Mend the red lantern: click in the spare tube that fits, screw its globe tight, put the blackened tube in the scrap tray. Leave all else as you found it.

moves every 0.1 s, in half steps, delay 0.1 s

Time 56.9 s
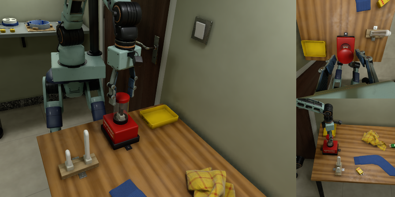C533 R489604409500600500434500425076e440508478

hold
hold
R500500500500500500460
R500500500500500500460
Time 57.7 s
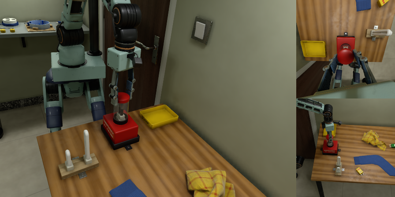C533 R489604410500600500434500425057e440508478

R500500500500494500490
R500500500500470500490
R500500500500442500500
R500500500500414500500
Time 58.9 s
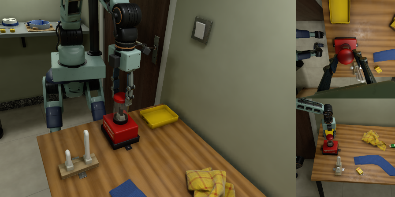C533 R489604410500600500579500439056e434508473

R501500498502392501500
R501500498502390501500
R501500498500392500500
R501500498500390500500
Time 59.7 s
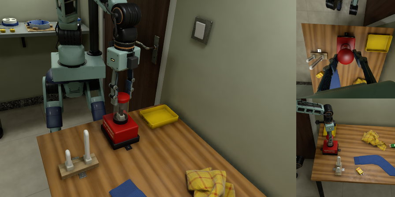C533 R488604410500600500556500583056e427509467

R504498498500390500500
R503498500501392498500
R503498500501394498500e477512478
R503498500501392498500
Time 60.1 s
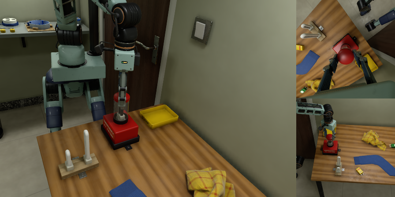C533 R488604409500600500477500597056e423511464

R503498500501390498500
R503498500501392498500
R503498500503392500500
R500498500502392501500
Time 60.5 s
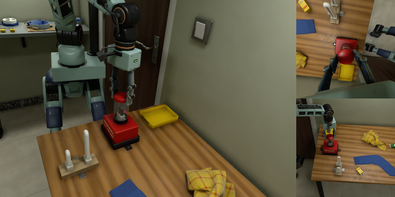C533 R488604409500600499414500550056e419513459

R500498500500394500500e477522472
R500498500502410501500
R500498500502428501500
R500498500500458500500
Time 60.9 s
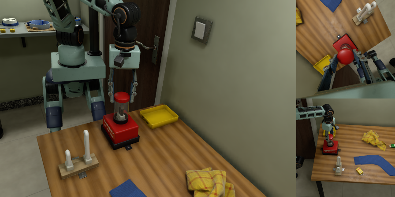C533 R489604409500600500403500476056e414518454

hold
hold
R500498500500500500510
hold
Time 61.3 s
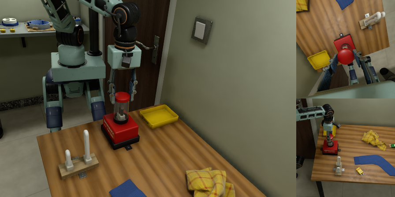C533 R489604409500600500409500458056e413519453

hold
hold
R500502500500504500500
R500502500500530500500
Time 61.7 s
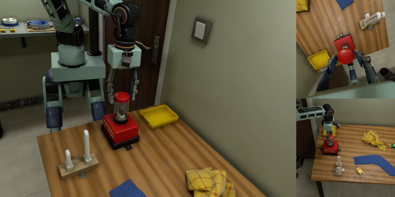C533 R489603409500600500409500458066e413519453

R500500500500560500500
R500500503500584500500
R500500500500600500500
R500500500500606500500
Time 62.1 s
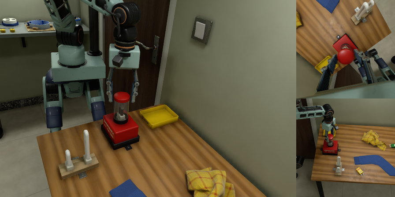C533 R489604409500600500400500497066e415516456

R500500500500608500500
R500500500500610500500
R500500500500608500500
R500500500500608500500e515490516
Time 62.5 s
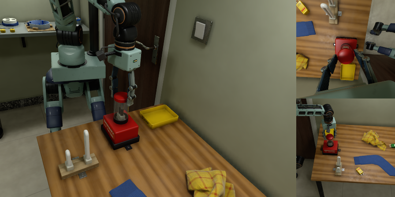C533 R489604409500600500429500571066e420513461

R499500502500608500500
R498500499500608500500
R500498500500608500500
R500500500500608500500
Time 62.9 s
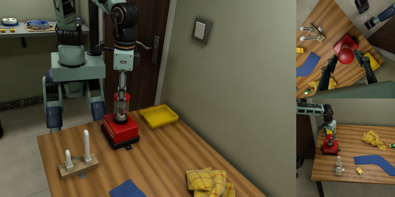C533 R489604409501600500504500600066e424510465

R500500500500608500500
R500500500502608501500
R500500500502608501500
R500500500499608502500
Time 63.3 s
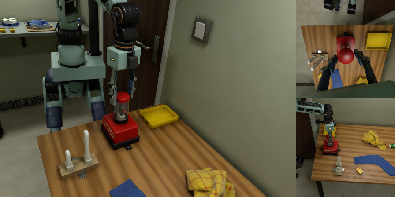C533 R489603409500600500576500566066e428509469

R500500500499608502500
R500500500500608500500e511498509
R500500500500606500500
R500500500499608502500
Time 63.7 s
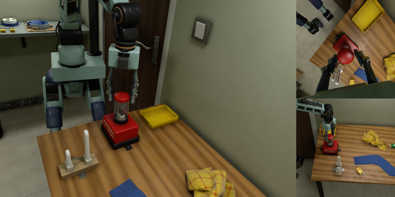C533 R489604409500600500599500490066e432508471

R502500501499608502500
R500500500500610500500
R498500499500608500500
R500500500499608502500
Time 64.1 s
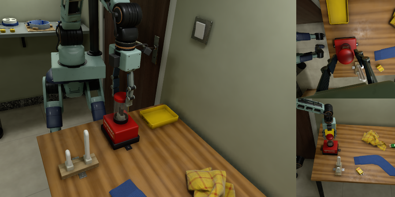C533 R489604409500600501560501420066e435508474

R500500500499608502500
R500500500497608500500
R500500500498606499500e506498508
R500498500500592500500
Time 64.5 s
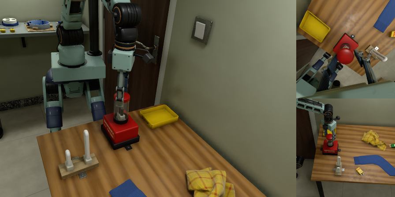C533 R489604409500600500482500402066e439508477

R498500499500572500500
R500500500500542500500
R500500500500514500500
R500500500
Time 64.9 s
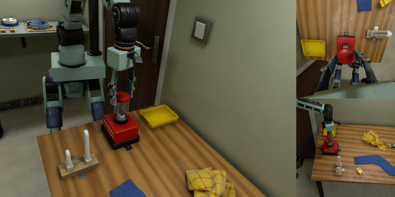C533 R489603409500600500434500424066e440508478

hold
R500500500500500500460
R500500500500500500460
R500500500500500500460
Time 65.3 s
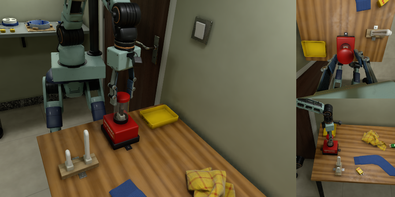C533 R489603409500600500434500425062e440508478

R500500500499500502460
R500500500500500500490
R500500500500500500490
R500500500499494502490
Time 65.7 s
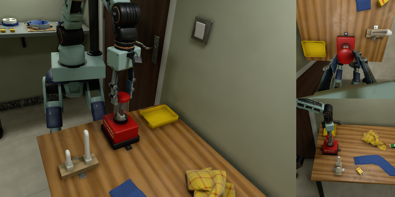C533 R489603409500600500434501425056e440508478

R500500500500470500500
R500500500500440500500
R500500500500416500500
R500500500500400500500
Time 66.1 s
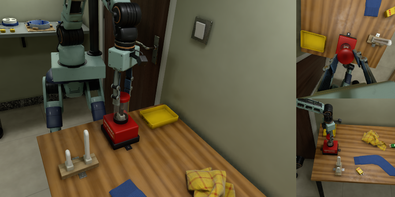C533 R489603409500600500460500408056e439508477

R500500500500394500500
R498500499500394500500
R498500499500392500500
R498500499500392500500
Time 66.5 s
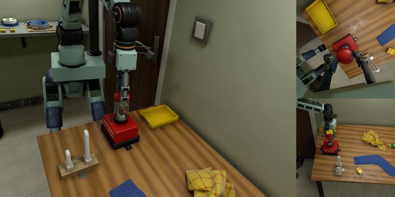C533 R489603410500600500538500407056e436508475

R500500500500392500500
R500500500500390500500e480502483
R498500499501390498500
R498500499503390500500
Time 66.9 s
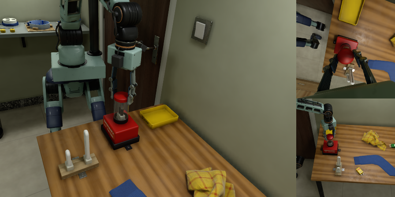C533 R489603410500600499594500465056e433508473

R501500498502392501500
R500500500500392500500
R501500498500390500500
R501500498500390500500
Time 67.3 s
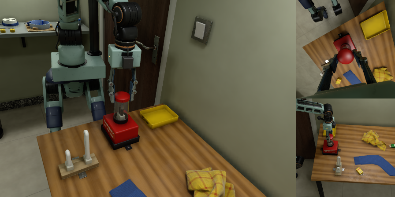C533 R489603410500600500590500544056e430508470

R501500498500392500500
R501500498500394500500
R501500498502392501500
R501500498502392501500e480510477
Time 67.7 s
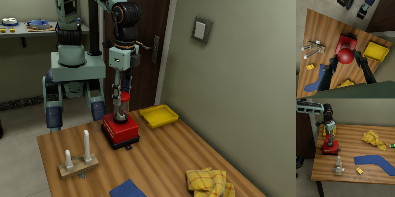C533 R489603410500600499528500596056e426509467

R501500498501394498500
R501500498501390498500
R501500498503390500500
R501500498503392500500
